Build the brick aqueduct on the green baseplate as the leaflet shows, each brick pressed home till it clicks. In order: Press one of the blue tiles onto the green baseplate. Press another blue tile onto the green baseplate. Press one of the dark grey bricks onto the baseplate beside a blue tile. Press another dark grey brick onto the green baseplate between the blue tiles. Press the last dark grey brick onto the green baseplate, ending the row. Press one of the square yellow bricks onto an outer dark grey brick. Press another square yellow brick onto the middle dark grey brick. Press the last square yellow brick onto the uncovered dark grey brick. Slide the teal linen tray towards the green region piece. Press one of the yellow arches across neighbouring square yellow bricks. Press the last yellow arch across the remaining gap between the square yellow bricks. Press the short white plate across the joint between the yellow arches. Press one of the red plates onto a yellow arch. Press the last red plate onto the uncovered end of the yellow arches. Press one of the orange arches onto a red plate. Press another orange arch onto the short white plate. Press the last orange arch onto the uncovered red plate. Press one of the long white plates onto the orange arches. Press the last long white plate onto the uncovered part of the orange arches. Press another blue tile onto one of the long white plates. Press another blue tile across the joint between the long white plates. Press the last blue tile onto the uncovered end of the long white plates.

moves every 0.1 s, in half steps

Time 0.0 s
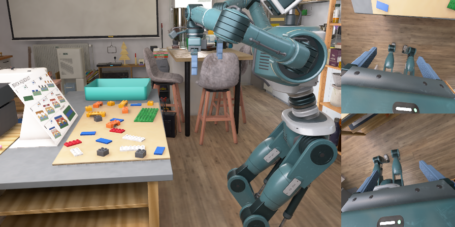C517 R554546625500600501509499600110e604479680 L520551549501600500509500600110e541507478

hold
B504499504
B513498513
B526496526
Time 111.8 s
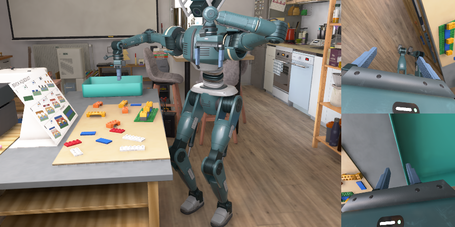C517 R411595756500600499496501600044e461528810 L539552595500600500424499565110e612516597

R487512532
R494508515
hold
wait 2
R500500500
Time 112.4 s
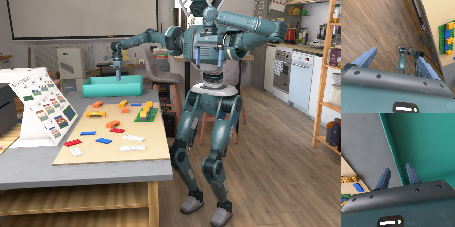C517 R410596759500600499496501600044e462528811 L539551595500600500424499565110e612516597

R500506500500498500487
R502528499
R503550498500498500477
R502554499
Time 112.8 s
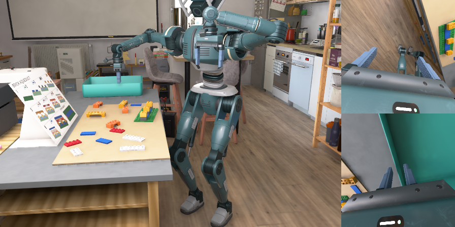C517 R410602759500600499495501600026e461528810 L539551595500600500424499565110e612516597

R502542499
R502522499
hold
hold
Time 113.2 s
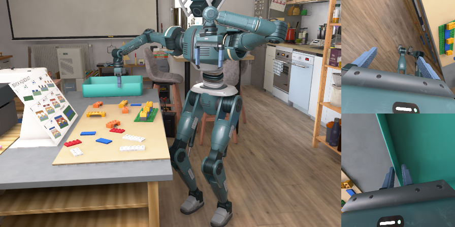C517 R410607759500600499495501600021e460528809 L539551595500600500424499565110e612516597

R500500500500500500479
hold
hold
hold
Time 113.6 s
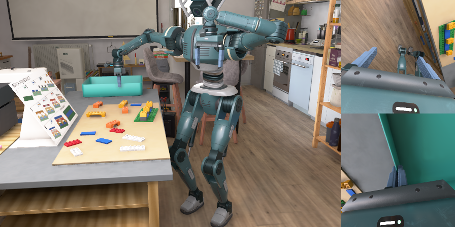C517 R410607759500600499494501600004e460528809 L539551595500600500424499565110e612516597

R500500497e501508502
R505500484500502500500
R510500470500504500500
R515500456
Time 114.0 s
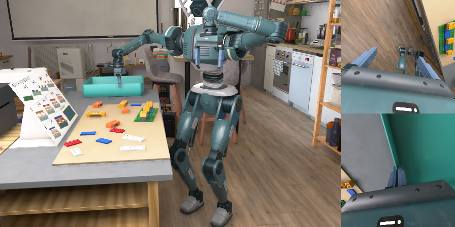C517 R411607756500600500495500600003e459529808 L539551595500600500424500565110e612516597

R519500448499504498500
R519500446499504498500
R519500448498504501500
R519500448498504501500
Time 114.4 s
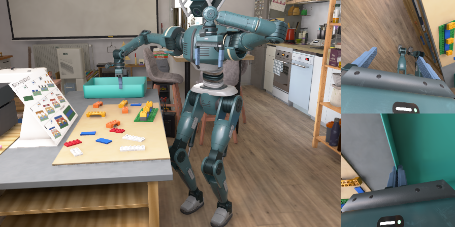C517 R415607745500600500498500600003e453529805 L539551595500600500424500565110e612516597

R518500447
R518500447499504498500
R517500450497504500500
R516500455498504501500
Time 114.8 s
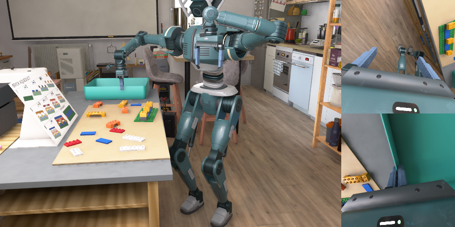C517 R418607734500600500501500600003e447531800 L539551595500600500424500565110e612516597

R514500462
hold
R502500493
hold
hold
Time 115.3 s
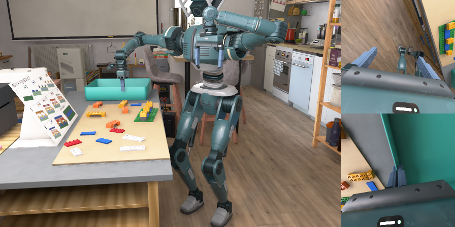C517 R420607730500600500502500600003e444532797 L539551595500600500424500565110e612516597

R500500500499500498540
R500500500499500498540
R500500500499500498540
R500500500500500500532
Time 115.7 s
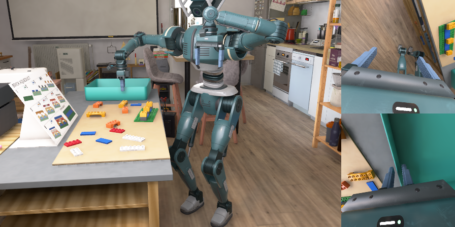C517 R420607730500600500502500600030e444532797 L539551595500600500424499565110e612516597

hold
hold
hold
hold
R500496500
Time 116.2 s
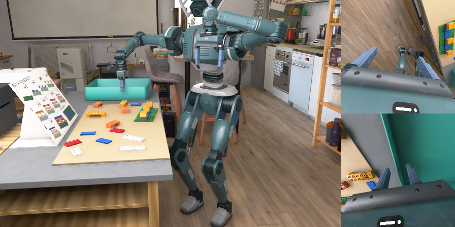C517 R420607729500600500502500600044e444532797 L539551595500600500424499565110e612516597

R500482500
R500466500
R500458500
R498460494
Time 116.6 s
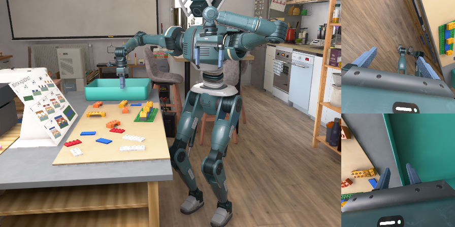C517 R420601729500600500502500600044e445531798 L539551595500600500424499565110e612516597

R490464467
R482470436
R479482411
R477494402
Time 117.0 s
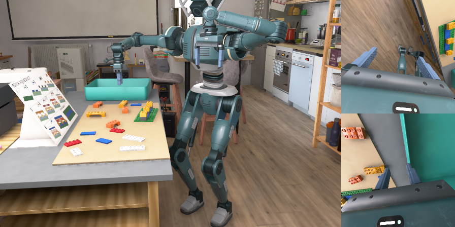C517 R417595718500600500502500600044e438533790 L539551595500600500424500565110e612516597

R475502399497498500500
R475508399e451510407
R476512401e457506402
R475514399
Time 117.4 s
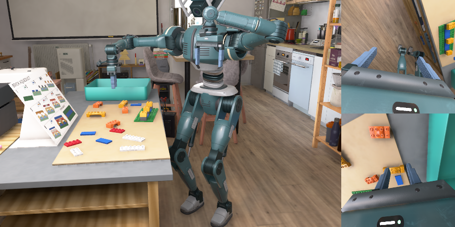C517 R411596697500600499501501600044e427536770 L539551595500600500424500565110e612516597

R476518401500498500500
R476520401
R476524401
R477526402
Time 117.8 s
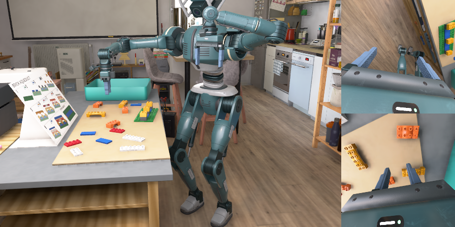C517 R405600676500600500500500600044e422539749 L539551595500600500424500565110e611516597

R477530402
R477532405500498500500
R475534406
R477534410497498500500
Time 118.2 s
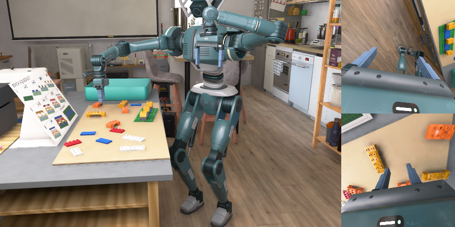C517 R400606656500600500500500600044e424542726 L539551595500600500424500565110e611516597

R480534423
R485530439
R489526458
R491520474
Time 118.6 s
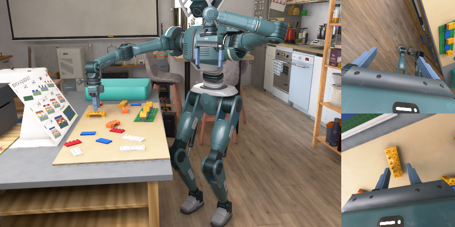C517 R397612642500600499499501600044e431546708 L539551595500600500424500565110e611516597

R494512489
hold
hold
hold
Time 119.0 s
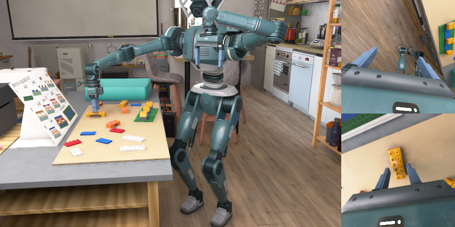C517 R396613641500600499499501600044e432547706 L539551595500600500424500565110e611516597

R498514501
R497526500
R498528501
R500520500
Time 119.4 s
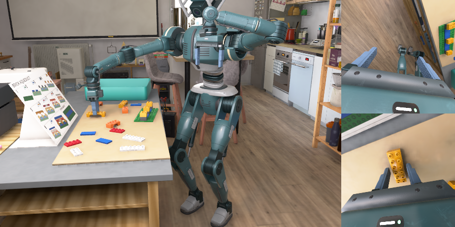C517 R396617641500600499499501600044e433549705 L539552595500600500424499565110e611516597

hold
R500504500
hold
hold
R500500500500500500460
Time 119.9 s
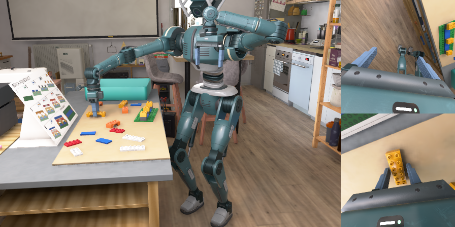C517 R396619641500600499499501600044e433549705 L539551595500600500424499565110e611516597

R500500500500500500460
R500500500500500500460
hold
R502498499
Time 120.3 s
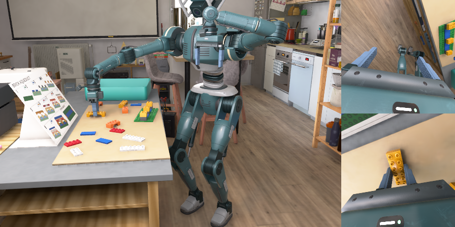C517 R396619641500600499499501600031e433549705 L539551595500600500424499565110e611516597

R508486497500506500500
R515474496502512499500
R529470496502524499500
R544474495502532499500
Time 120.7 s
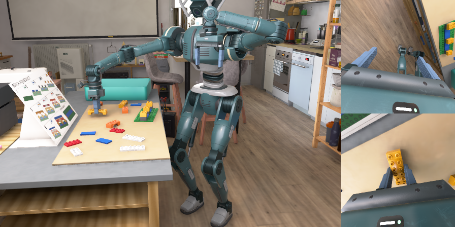C517 R399615640500600500508500600031e432547707 L539551595500600500424499565110e611516597

R550476493500538500500
R551478492500538500500
R551480492502538499500
R551480492502538499500
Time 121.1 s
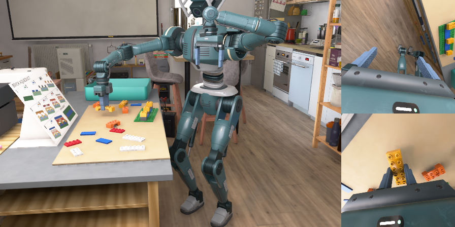C517 R410610638500600500534501594031e430545710 L539551595500600500424499565110e611516597

R553480491500538500500
R553482491500538500500
R553484491502538499500
R553484491502538499500
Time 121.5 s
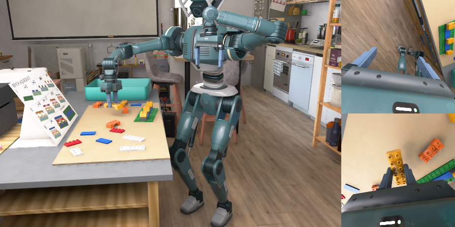C517 R422606636499600500562501579031e429544710 L539551595500600500424499565110e611516597

R554486492502538499500
R554488492500538500500
R554488492500540500500
R554488492502538499500
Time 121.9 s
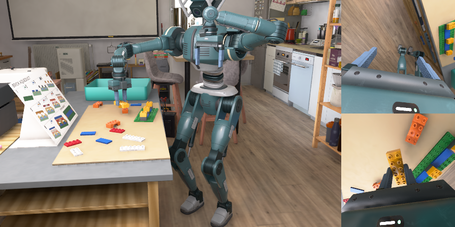C517 R432604635499600500579501561031e430543709 L539551595500600500424500565110e611516597

R554490492502538499500e506494485
R556492491500538500500e506492485
R556494491500538500500
R556496491500538497500
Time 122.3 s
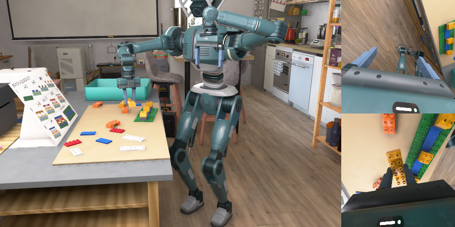C517 R443602633499600500593501538031e431542706 L539551595500600500424500565110e611516597

R556498491500538497500
R556500491502538499500
R554504492500538500500
R551510492500538500500
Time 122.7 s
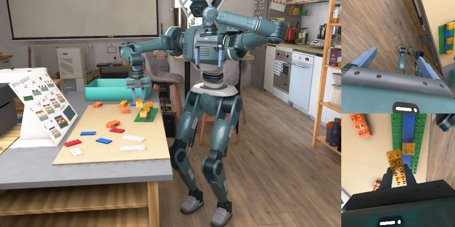C517 R455602631500600500599500511031e434543702 L539551595500600500424499565110e612516597

R542516493500532500500
R531518494502524499500
R516512498
R504504499500504500500
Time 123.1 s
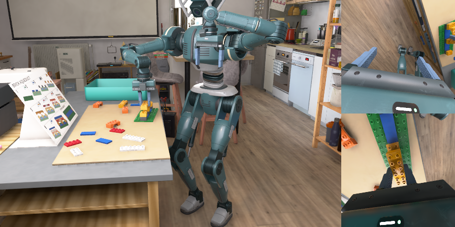C517 R462606629500600500600500493031e436545699 L539551595500600500424499565110e612516597

hold
hold
R496502498500502500500
R494506495
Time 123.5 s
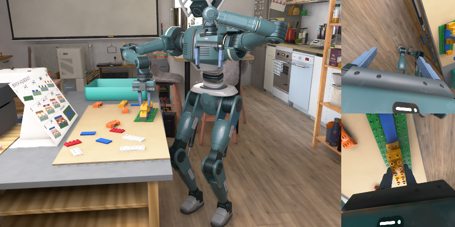C517 R461606629500600500600500492031e436545699 L539551595500600500424499565110e612516597

R495508496
R499506498
R500506500
R500506500
